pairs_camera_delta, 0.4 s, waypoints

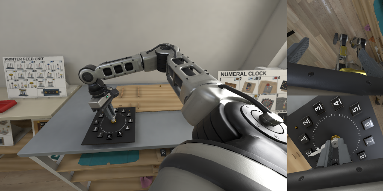R -153 95 460, 21 83 52, -21 55 -80, 14. L -425 140 -10, 0 83 56, 66 -43 62, 110. Base. Head -49 34. Camera 427, 0 -82 -57

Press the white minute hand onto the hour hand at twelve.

R: position x=+0 y=+4 z=+3 grip=-14 | base forward=+0 left=+0 turn_left=+0.0
